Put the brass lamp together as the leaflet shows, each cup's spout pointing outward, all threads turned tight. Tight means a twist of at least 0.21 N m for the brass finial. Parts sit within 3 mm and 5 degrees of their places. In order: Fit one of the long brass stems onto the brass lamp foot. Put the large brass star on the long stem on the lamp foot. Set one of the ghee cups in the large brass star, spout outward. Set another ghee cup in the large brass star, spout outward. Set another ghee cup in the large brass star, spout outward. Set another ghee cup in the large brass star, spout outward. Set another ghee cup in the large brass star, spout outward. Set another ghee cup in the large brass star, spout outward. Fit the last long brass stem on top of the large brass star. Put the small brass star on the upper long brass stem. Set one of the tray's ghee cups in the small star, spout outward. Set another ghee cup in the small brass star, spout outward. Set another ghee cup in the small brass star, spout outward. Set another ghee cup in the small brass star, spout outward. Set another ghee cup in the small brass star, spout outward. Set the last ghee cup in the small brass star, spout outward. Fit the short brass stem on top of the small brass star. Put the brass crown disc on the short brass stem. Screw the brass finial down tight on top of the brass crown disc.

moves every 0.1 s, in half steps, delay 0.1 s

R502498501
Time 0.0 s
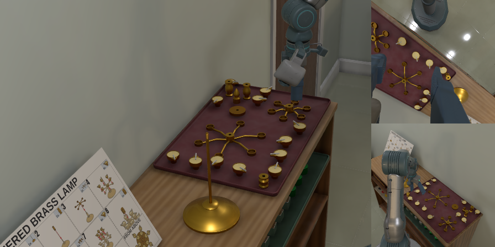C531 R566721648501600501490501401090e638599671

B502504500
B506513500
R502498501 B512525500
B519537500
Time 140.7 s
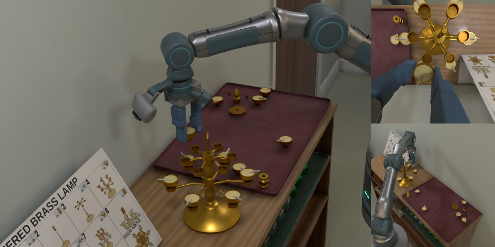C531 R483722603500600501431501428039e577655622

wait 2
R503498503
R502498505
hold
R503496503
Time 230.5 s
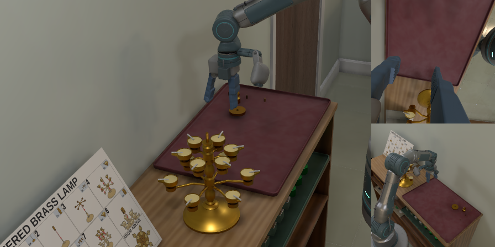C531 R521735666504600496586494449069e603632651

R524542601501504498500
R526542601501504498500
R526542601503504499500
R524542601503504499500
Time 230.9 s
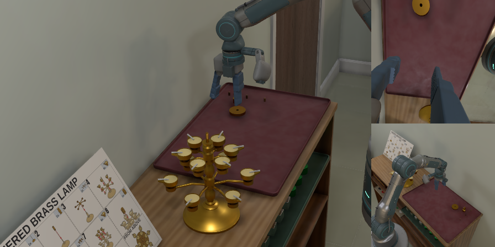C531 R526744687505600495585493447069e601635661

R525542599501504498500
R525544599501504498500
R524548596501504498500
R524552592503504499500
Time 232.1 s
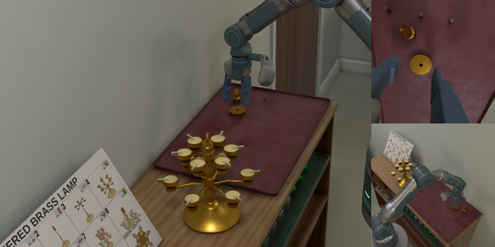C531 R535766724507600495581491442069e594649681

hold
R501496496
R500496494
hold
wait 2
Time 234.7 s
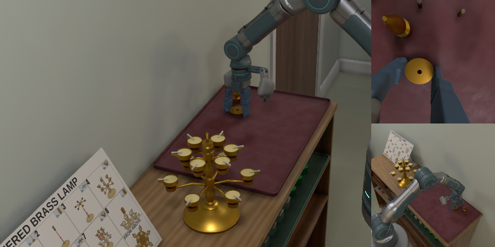C531 R534777724507600495582491443057e591654683

hold
hold
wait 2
R501468498
R500436494
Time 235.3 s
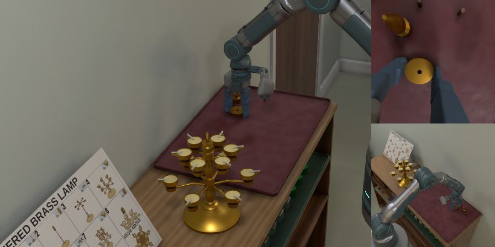C531 R534774724508600495582491443057e591653683

R498404482
R497396467
R492396448
R486406433
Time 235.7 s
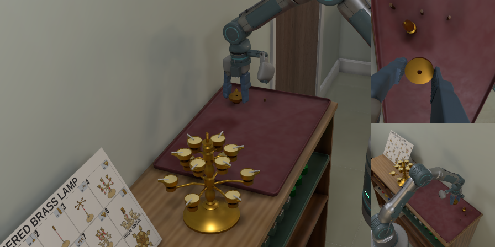C531 R533756718507600495582491443057e597643676

R483418419
R480430409
R479440401
R479448396
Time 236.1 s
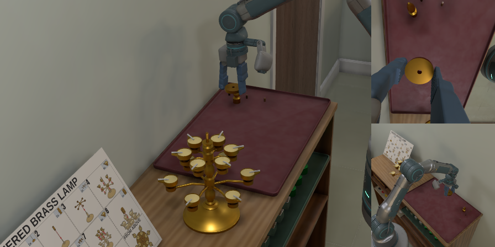C531 R529742700508600496582491443057e601636665

R478456394
R478462392
R478462392
R476462391
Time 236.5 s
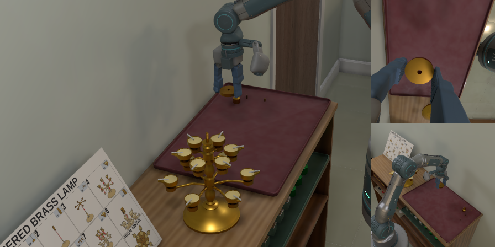C531 R524734679508600496582491443057e603633655

R476462391
R476462391
R478462392
R478462394
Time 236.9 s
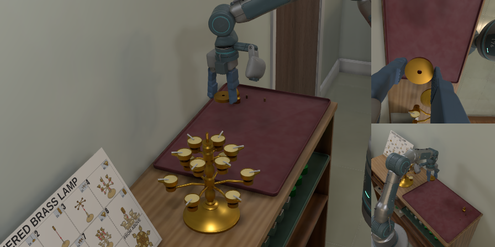C531 R519727657508600496582491443057e603631646

R478464394497500501500
R476464393
R478464392
R478462394
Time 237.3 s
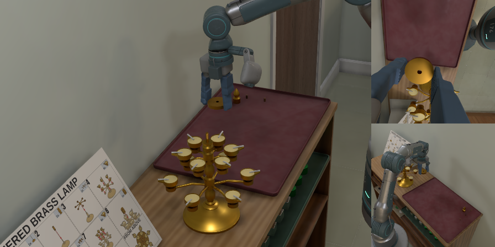C531 R513720635508600496582491443057e601632638

R478462394
R479462394
R479464394
R478464394
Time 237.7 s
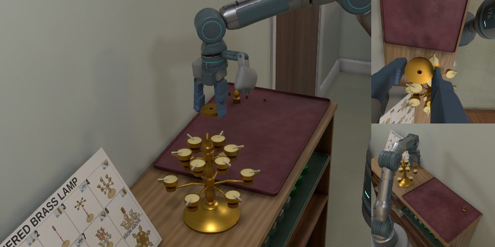C531 R507711610507600496582492443057e597635629

R478466394
R478468394
R479474396
R480482403
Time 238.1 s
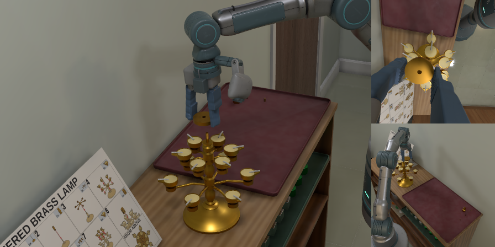C531 R503706591507600496582492443057e590643619

R485498426
R491510454
R499508480
hold
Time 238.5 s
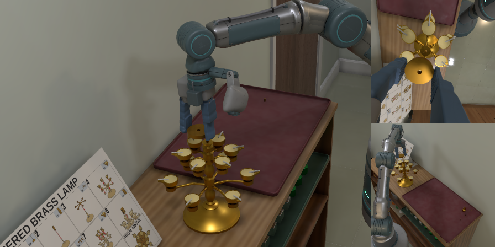C531 R500708579508600496582491443057e585649613

R504496501
hold
hold
hold
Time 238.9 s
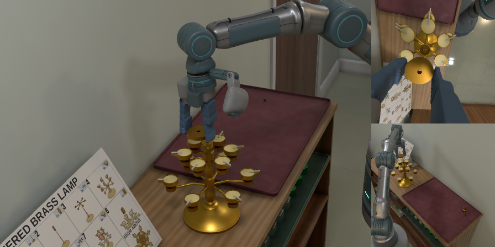C531 R500708579507600495582491443057e585648613

R502496505
R504496508
hold
hold
hold
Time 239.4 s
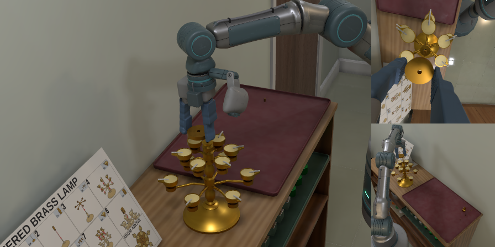C531 R500708580507600495582491443057e585648614

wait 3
R510498512
R517502523
R522502532
R520502531
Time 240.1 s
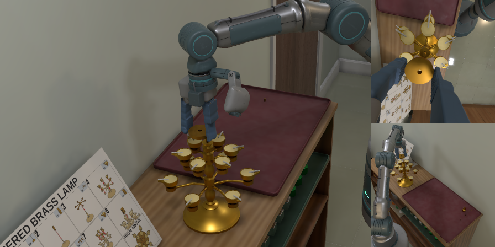C531 R502709582507600495582491443057e588644616

R520502527
R518500521501498503500
R512498513
R506496507
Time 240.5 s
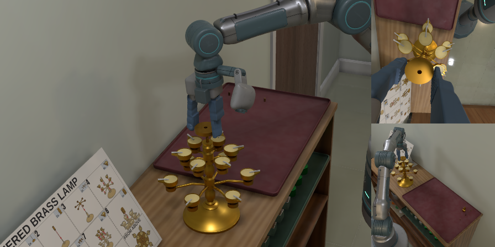C531 R505710587506600496582492443057e592640618

hold
hold
hold
R503500503
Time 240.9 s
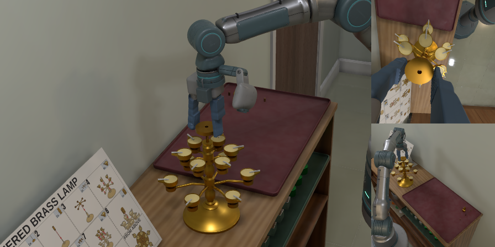C531 R505710587506600496582492443057e592641618

R503506503
R501508503
R502508501
R502508501
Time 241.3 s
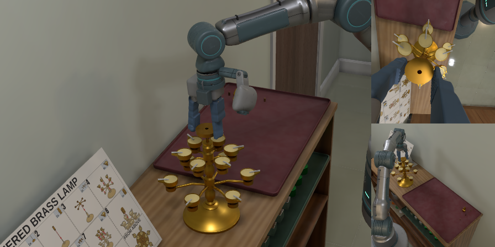C531 R505712587506600496582492443057e592641618

R504508501
R503508503
R503508503
R503510503
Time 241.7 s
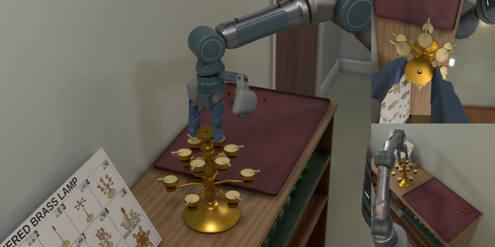C531 R505714587506600496582492443057e592641618

R502508501
R502508501
R504508501
R503508503
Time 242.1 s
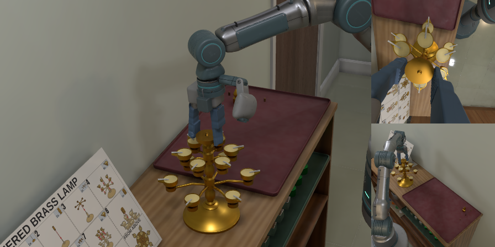C531 R505717587506600496582492443057e592641618

R503506503
R501504503
hold
hold
R501496503
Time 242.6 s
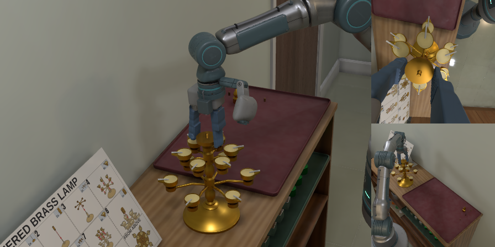C531 R505718587506600496582493443057e592641618

hold
hold
hold
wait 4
R504496501500500500510
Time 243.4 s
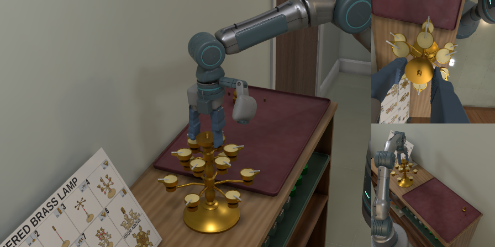C531 R505718587506600496582492443057e591641618

R504496501500500500509
hold
hold
hold
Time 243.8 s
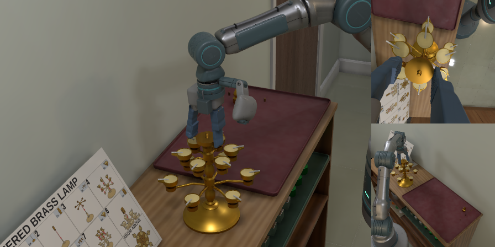C531 R505717587506600496582492443066e591641618

hold
R506478500
R508456501
R510438514
R509438533500500500473
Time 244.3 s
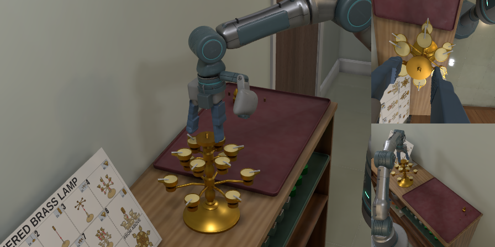C531 R506709589506600496582492443066e593640618

R512464564
R516496589498502499500
R519518605
R520524608500502500500
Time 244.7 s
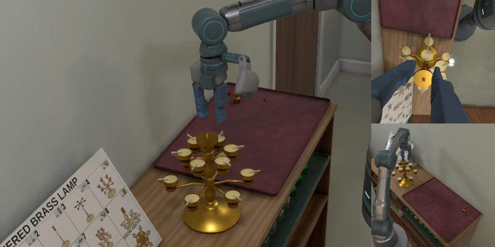C531 R509708604506600494582492443039e598635626

R520528608
R520530608
R519532609501502498500
R519532609
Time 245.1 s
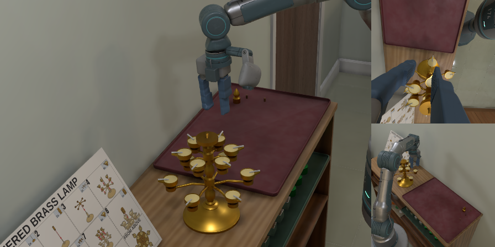C531 R513716628507600494581491442039e601632635

R519532609
R519532609500502500500
R519532609
R521532610503502499500
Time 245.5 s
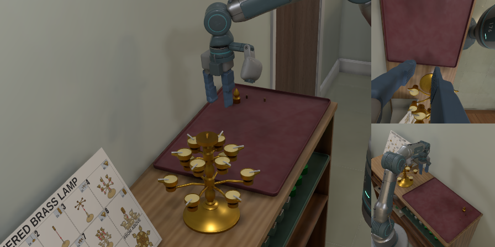C531 R516722648507599493580490441039e603631643

R519532609503502499500
R520534608
R520534608
R520532608501502498500
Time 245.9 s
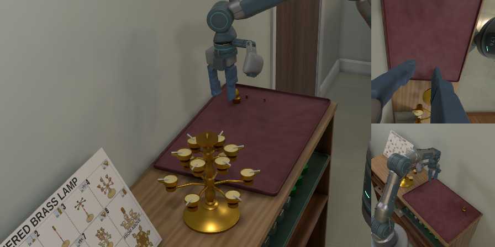C531 R520729670508599493580490441039e602633652

R520532608
R520534608
R520532608502502501500
R520532608
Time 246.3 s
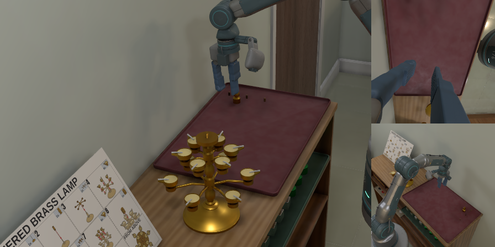C531 R524736693509599492579489440039e599636662

R518532607
R519532605503502499500
R519534605
R521534606
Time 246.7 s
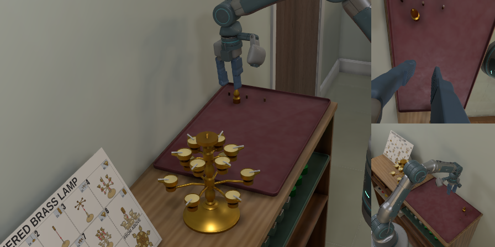C531 R528744715509599492578488439039e597643674

R519536605500502500500
R519538603
R517544598
R517546587503500499500
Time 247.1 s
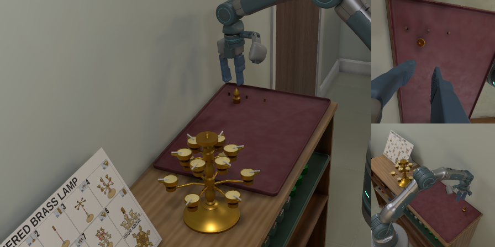C531 R531752737509599491578487438039e594653687

R513542562
R509536538
R505520515
hold
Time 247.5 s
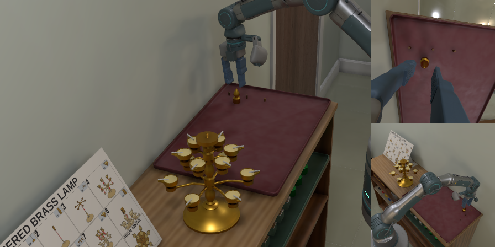C531 R533760746510599491577487438039e593660693

hold
hold
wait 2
R501496496
R500496494
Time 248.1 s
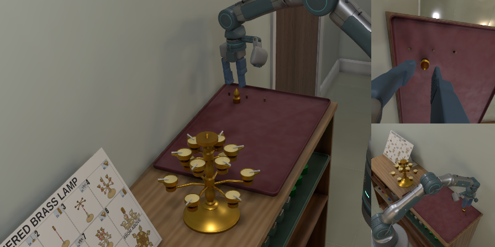C531 R533760746510599492577487438039e593659693

hold
hold
hold
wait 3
R501518496500502500500
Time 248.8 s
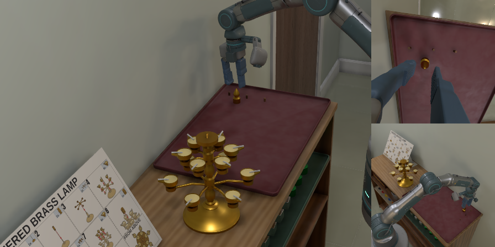C531 R533760746510599492577487438039e593659693

R501542496
R501556496500502500500
R500552500
R498538499
